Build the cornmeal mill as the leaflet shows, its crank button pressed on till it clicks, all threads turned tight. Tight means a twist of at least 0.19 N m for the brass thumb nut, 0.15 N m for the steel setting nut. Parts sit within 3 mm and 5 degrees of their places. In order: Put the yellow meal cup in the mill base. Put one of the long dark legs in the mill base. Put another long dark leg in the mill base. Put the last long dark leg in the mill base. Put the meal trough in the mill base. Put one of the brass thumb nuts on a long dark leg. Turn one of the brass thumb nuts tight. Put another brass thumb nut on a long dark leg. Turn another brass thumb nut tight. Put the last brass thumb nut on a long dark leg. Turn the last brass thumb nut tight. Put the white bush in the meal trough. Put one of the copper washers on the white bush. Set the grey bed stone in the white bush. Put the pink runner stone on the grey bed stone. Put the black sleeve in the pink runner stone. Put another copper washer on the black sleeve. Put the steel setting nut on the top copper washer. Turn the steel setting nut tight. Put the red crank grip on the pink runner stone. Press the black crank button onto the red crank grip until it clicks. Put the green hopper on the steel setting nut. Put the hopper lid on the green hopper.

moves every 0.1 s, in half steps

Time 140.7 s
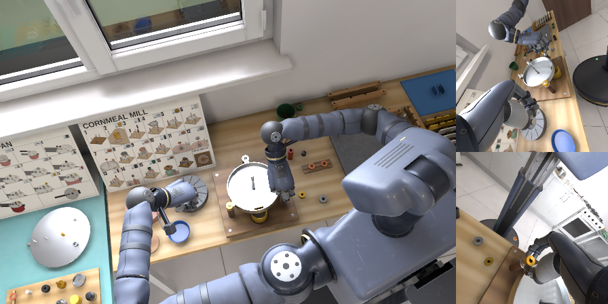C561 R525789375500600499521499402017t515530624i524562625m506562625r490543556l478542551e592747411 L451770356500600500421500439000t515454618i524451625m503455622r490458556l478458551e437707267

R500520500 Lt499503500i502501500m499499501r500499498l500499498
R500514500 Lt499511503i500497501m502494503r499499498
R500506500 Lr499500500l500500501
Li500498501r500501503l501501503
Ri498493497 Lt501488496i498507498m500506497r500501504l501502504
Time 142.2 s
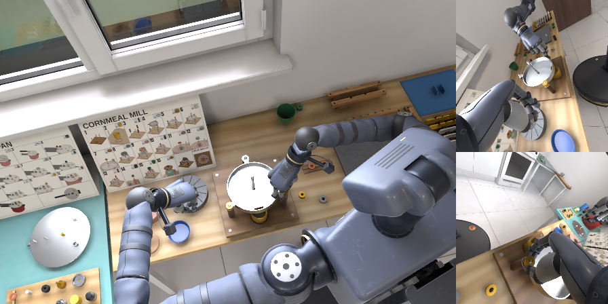C561 R525792375500600501421501438016t514531624i524560625m508562625r490543556l478542551e616756409 L451769356500600500421500439000t514464621i525448626m505449625r490457557l478458552e437707267

R502502501499604502500t505520494i498490497m498490496 Lt504471487i495516492m499515491l501501502
R500502500500604500500t504517495i498491497m499491497 Lt505466482i494518490m499517488r499500500l501500500
R500504500500604500500t503516495i498491497m499492497 Lt504478489i495510495m498512492r500499497l500499498
R500502500500604500500 Lt501486493i497504498m497508495
R500502500501604498500t503519494i498490496m499491496 Lt500494497i498502499m497504498l500500498
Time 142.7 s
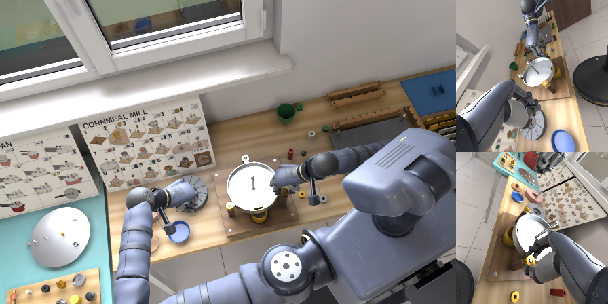C561 R525792375500600499405500530016t515530624i524561626m506562625r490543556l478542551e620769396 L451769356500600500421500439000t515452618i525454624m503454623r490458556l478458551e437707267

R500502500501604498500t503524491i498487495m500488495 Lt499504500i499498501m500500501r500499498l500499498
R500502500502596501500t503527489i497485494m500487494 Lt499512504i500496502m502495503r499499498
R500502500503580500500t504530488i497485494m499486494 Lr499500500l500500501
R500502500501554498500t502516495i498492497m499493497 Lt498508503r500501503l501501503
Rt501500500i501500500m499500500 Lt500496499i499504499m500502499r500501504l501502504
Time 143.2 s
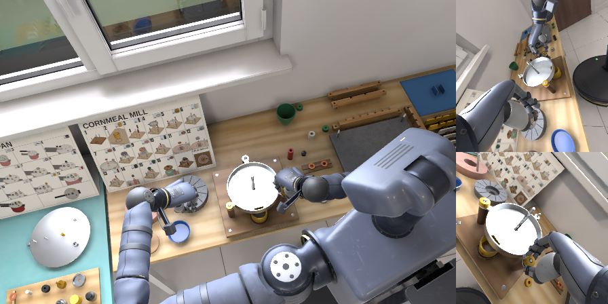C561 R524792375500600500446500584016t515530624i524561625m506562625r490543556l478542551e607780377 L451770356500600500421500439000t514463622i525449626m505450625r490458557l478458552e437707267

R500502500500506500500t500498500i500502500m501502500 Lt503478491i496512495m500511494r500501503
Rt500497500i500503500m501503500 Lt505466481i494518490m499517488r500500501l500500501
Rt500497500i500504500m500504500 Lt504472485i495514492m499514490r500499498l500499498
Rt500493500i500508500m500508500r500499502l500499501 Lt503483491i497509495m500509494
Rt500495500r500500504l501497503 Lt501491495i500507497m499505497r500499497l500499498
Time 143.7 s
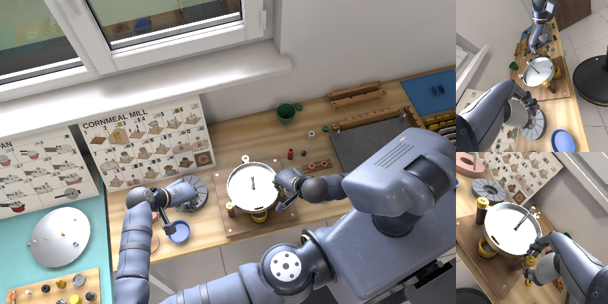C561 R524792375500600500446500584030t515523624i524569625m506569625r490543557l478541552e606780377 L451770356500600500421500439000t516454619i524452624m507453623r490457557l478458552e437707267

R502498501r500499504l501498505 Lt499499499i500503500m498501500l500499498
Rm500501500r501497504l500499503 Lt497508502i500497502m498497502r500499498
Rr500498504l500500502 Lt498510502i500496501m500496502
R500500500500486500500r500499505l500500502 Lr500501501l501501501
R500500500500460500500 Li500499501r500502503l501502503
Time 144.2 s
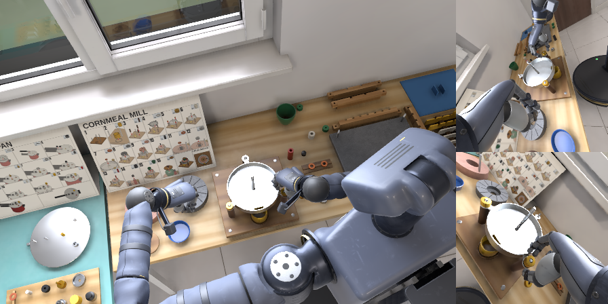C561 R524792375500600500439500580035t515522624i524571625m506572625r490540564l478539557e607780378 L451770356500600500421500439000t514463621i524452625m505449625r490457556l478458551e437707267

R502500501500434500500l501500502 Lt501487496i498505498m499507496r500502504l501502504
R502500501500412500500r500500501 Lt504471487i495513493m499515491r500500502l501501502
R502500501500398500500l500500502e559446585 Lt506466482i495516491m499517489r500499500l500499500
R503500500497394500500l500500502 Lt504477489i496511494m499512493r500499497l500499498
R503498500497394500500 Lt502486493i498507496m498508495
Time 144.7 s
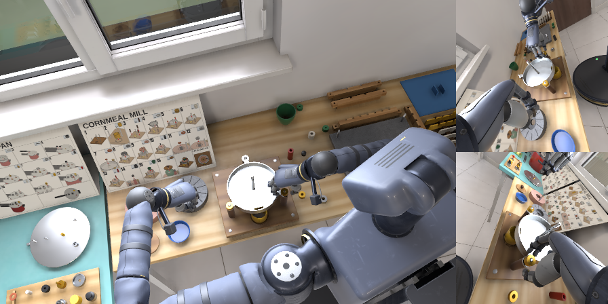C561 R525792375501600501400501504035t515522624i524571625m506571625r490540566l478539559e621769396 L451770356500600500421500439000t515455620i522452624m507452624r490458557l478459552e437707267

R500498500497394500500 Lt500494496i501505498m497504498l500499498
R499498502497394500500 Lt499503500i502500500m499500500r500499498l500499498
R500498503497396500500 Lt499510503i501496502m502496503r500499498
R499498502497396500500e447462528 Lt499509503r499500500l501500500
R499500502497394500500 Li500498501r500501503l501501502
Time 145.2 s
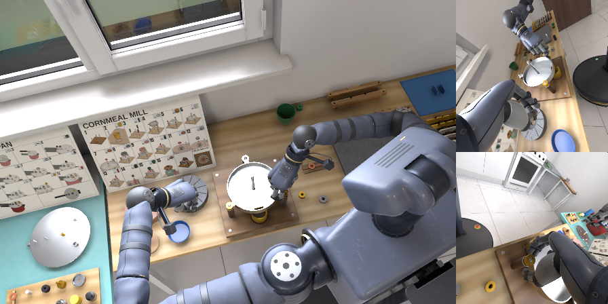C561 R525792375500600501441501419035t515522624i524571625m506571625r490540566l478539560e615754411 L451769356500600500421500439000t513463621i525449626m505450626r490457555l478458550e437707267

R498500499497392500500 Lt501496499i499504499m500503498r500501504l501502504
R498498499498394499500 Lt503478491i496512494m500511493
R498498499500394500500 Lt505466482i494518490m499517488r500500501l500500501
R500500500500394500500 Lt504473485i495514492m500514491r500499498l500499498
R498500499500394500500e406450493 Lt503484492i497509496m501509495
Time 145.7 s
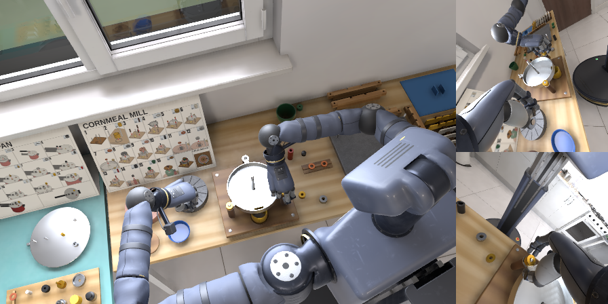C561 R525792375499600500537500407035t515522624i524571625m506571625r490540566l478539560e591746411 L451770356500600500421500439000t515453619i523452624m506454623r490457558l478459552e437707267

R498498499501394498500e404422499 Lt500492496i499506498m499505497r500499498l500499498
R500498500501404498500t500508500i500492500m500492500e416422496 Lt498500499i500503500m498501500r499499498l500499498
R500500500501422498500t500504500i499497500m500498500e438448487 Lt497508502i500498501m499497502r499499498
R500500500501450498500t501517496i499492498m500492497r500500498l500500498 Lt498511502i501497501m500496502
Rt500503500i500495500m500495500r500500501l501500500 Lm500496502r500501501l501501502
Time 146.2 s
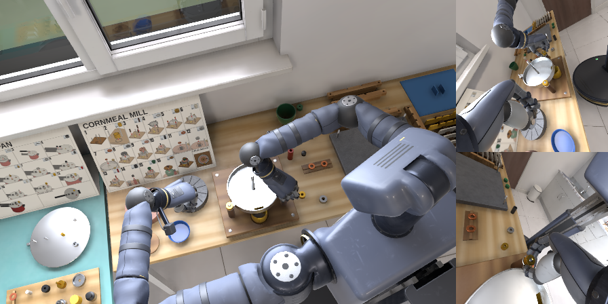C561 R524792375500600500588500452019t515531623i523565625m506565624r490540565l478539559e573731409 L450770356500600500421500439000t514460620i525449626m505451625r490456555l478458550e437707267

Rt500498501i500497501m500497501r500500501 Lr500502503l501501503
R502500501500504500500t501507498i499498499m500498499r500501500 Lt501487496i497507497m500506497r500502504l501501503
R500500500500520500500t503525491i498491496m500491495r500500497l500500498e510490510 Lt504471487i494515493m499514491
R500500500500542500500t505537482i498483492m499484491 Lt505466482i494518490m499517488r500499500l500500499
R502500501500566500500m499483492r500500497l501500497e544506525 Lt503478489i497512494m498512492r500499497
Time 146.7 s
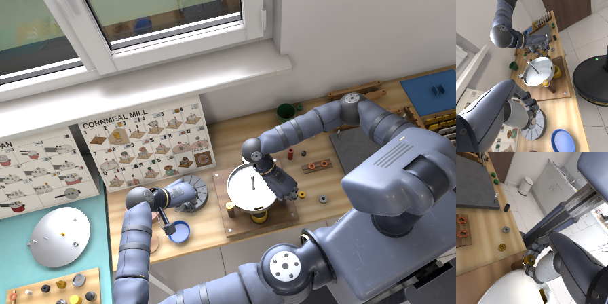C561 R524792375500600500575500434016t515533623i524563624m506564624r490540564l479539558e575731411 L450770356500600500421500439000t514456619i521452624m507452624r490458559l478459553e437707267

R503498500499588502500t505536482i497481492m499481491r500500497l501501497 Lt502485493i500509496m497508495l500499498
R503498500499600502500i496481493r500500497 Lt501494497i502505499m497504498r500499498l500499498
R503498500499604502500r500500497l500500498 Lt500502500i503501500m499500500r500499498l500499498
R503500500500604500500r500500497l500500498 Lt499510502i500496501m502496502r500499498l500499498
R503500500500604500500 Lr500500501l501500501
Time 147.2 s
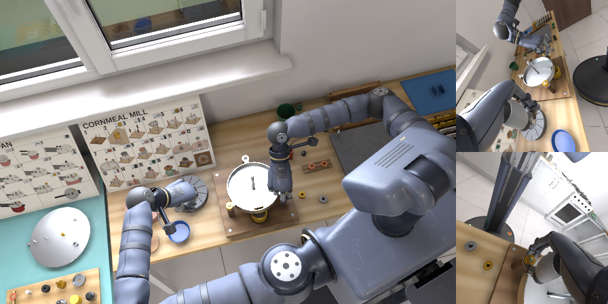C561 R525792375501600501490501400015t515533623i524563624m506563624r490540559l479540554e596736418 L451769356500600500421500439000t513460620i524453625m505450625r490457555l478458550e437707267

R501500498499604502500r500501497l500501498 Lr500501503l501501503
R500500500499602502500 Lt501495499i500499500m500503498r500501504l501502504
R500500500500598500500e567494507 Lt503478492i498507496m499511493r500501503
R500500500500592500500t504536482r499501499l500501499 Lt506466483i496514492m499517489r500500501l500500501
R500500500500588500500 Lt505474487i497510494m501512493r500499497l500499498
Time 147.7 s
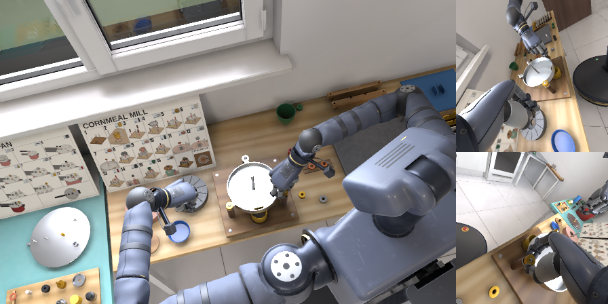C561 R525792375501600500415501447015t515533623i524563625m506563624r490541557l478541552e616737420 L451769356500600500421500439000t513454619i522454624m504453623r490458559l478459554e437707267

R501500498500588500500 Lt503485492i499506496m502507496r500499497
R500500500502590501500r500502499 Lt502494496i502505498m499504498l500499498
R500500500502596501500 Lt500502499i504502500m499500500r500499498l500499498
R500500500500602500500 Lt499510502i501495502m501496502r500499498
R497500500500604500500 Lr499500500l501500500
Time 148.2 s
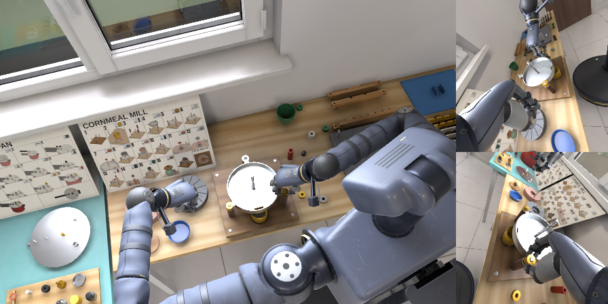C561 R525792375500600499406500533015t515533623i524563625m506563624r490543556l478542551e618754410 L451769356500600500421500439000t514460619i525450625m505451625r490456555l478458550e437707267

R499500502501604498500 Lr500501502l501501502
R499500502501594498500e429558441 Lt501493499i498504499m500505498r500502504l501502504
R499500502501576498500t503532485i497482493m500483492 Lt503476491i496513495m499513493
R499498502501546498500t501516495i499492498m500492497 Lt506466482i494519490m499518488r500500501l500500501
R500498503501518498500t501500500i500501500m499500500 Lt504475486i495513493m497513491r500499497l500499498
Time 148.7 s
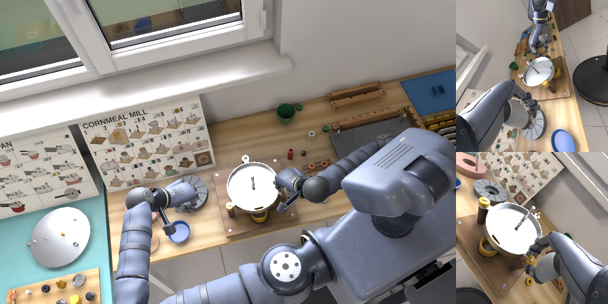C561 R525792374499600500446500584017t515531624i524563625m506563625r490543556l478542551e604768396 L451770356500600500421500439000t515456619i523454624m507452624r490458559l478459553e437707267

R500500503501504498500t500499500i500502500m499502500 Lt502483491i497508496m497509494r500499497
Rt500498499i500503500m500503500 Lt501492496i500505498m497505497l500499498
Rt500498499i500504500m500504500 Lt500500499i501500500m497501500r500499498l500499498
Rt500493500i500507500m500506500r500499502l500499502 Lt499509502i500495502m498497502r500499498
Rt500492501i500505501r500498506l500499503 Lr500499499
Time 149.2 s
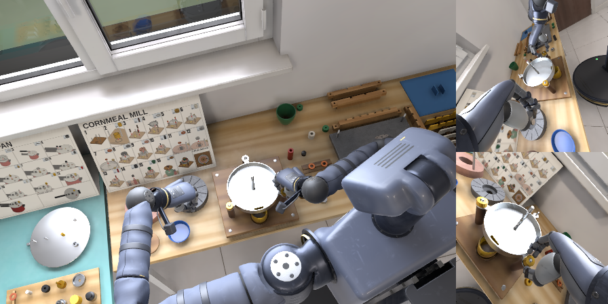C561 R525792375500600500447500585030t515525623i524570625m506569625r490542557l478541552e603768396 L451770356500600500421500439000t514460620i525450626m504450625r490457555l478458550e437707267

Rt500495501r500499504l501497504 Li500498501m501498501r500501502l501501502
R501500498r500497504l501499505 Lt501493498i498505498m500505497r500502504l501502504
Rm501501501r500498504 Lt504476490i496513494m500513492
Rt500501500l500500503 Lt506465482i494518490m499517488r499500501l500500501
Rr500500502 Lt504474487i496513493m498512492r500499497l500499498
